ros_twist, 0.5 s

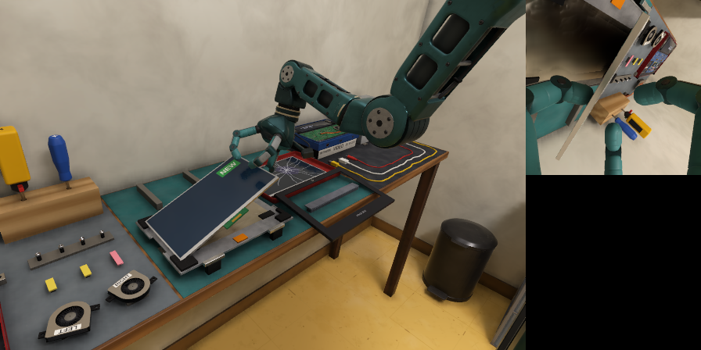R 473 104 956, 1 81 -59, 1 59 81, 45, tips 0 -30 138, 27 15 137, -27 15 137. Base. Camera -26 534 1269, 64 -63 -45, -68 -73 6

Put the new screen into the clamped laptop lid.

twist: {linear: {x: 0.000, y: -0.043, z: -0.124}, angular: {x: -0.60, y: 0.01, z: 0.00}}
gripper: {position: 0.045}
thumb: {thumb_x: 0.000, thumb_y: -0.002, thumb_z: 0.000}
index: {index_x: 0.000, index_y: 0.000, index_z: 0.000}
middle: {middle_x: 0.000, middle_y: 0.000, middle_z: 0.000}
cmd_vel: {linear: {x: 0.000, y: 0.000}, angular: {z: 0.000}}
